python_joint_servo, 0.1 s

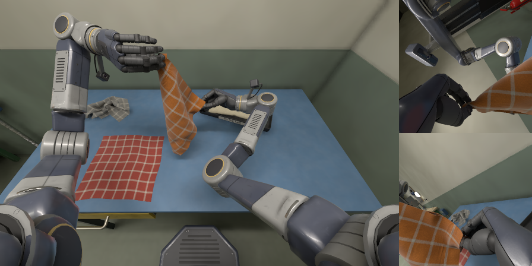R joints -32 55 68 74 33 -107 -7, 547 -3 1069, -36 90 -25, 92 39 6, 0, tips 14 41 125, 22 52 126, 4 50 126, -12 47 122, -27 49 109. L joints 29 72 -30 63 136 -109 -133, 480 101 1277, 19 -97 -14, 98 20 -9, 0, tips 16 -41 123, 20 -56 125, 4 -54 125, -12 -50 122, -28 -51 109. Torso joints 609. Base. Head 0 52. Camera 110 1 1463, 61 0 -79, 0 -100 0
right.servo_j([-0.561, 0.952, 1.193, 1.291, 0.573, -1.874, -0.115])
right.gripper.move(0.000)
right.move_thumb(0.014, 0.041, 0.125)
right.move_index(0.022, 0.052, 0.126)
right.move_middle(0.004, 0.050, 0.126)
right.move_ring(-0.012, 0.047, 0.122)
right.move_little(-0.027, 0.049, 0.109)
left.servo_j([0.500, 1.257, -0.518, 1.104, 2.382, -1.899, -2.325])
left.gripper.move(0.000)
left.move_thumb(0.016, -0.041, 0.123)
left.move_index(0.020, -0.056, 0.125)
left.move_middle(0.004, -0.054, 0.125)
left.move_ring(-0.012, -0.050, 0.122)
left.move_little(-0.028, -0.051, 0.109)
torso.move(0.609)
base.move(0.000, 0.000, 0.000)
head.move(0.000, 0.908)

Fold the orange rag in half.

right.servo_j([-0.533, 0.966, 1.148, 1.351, 0.551, -1.898, -0.125])
right.move_thumb(0.017, 0.061, 0.116)
right.move_index(0.020, 0.040, 0.121)
right.move_middle(0.005, 0.043, 0.123)
right.move_ring(-0.012, 0.046, 0.121)
right.move_little(-0.027, 0.050, 0.109)
left.servo_j([0.513, 1.246, -0.515, 1.094, 2.379, -1.925, -2.337])
left.move_thumb(0.017, -0.053, 0.118)
left.move_index(0.020, -0.047, 0.122)
left.move_middle(0.005, -0.051, 0.124)
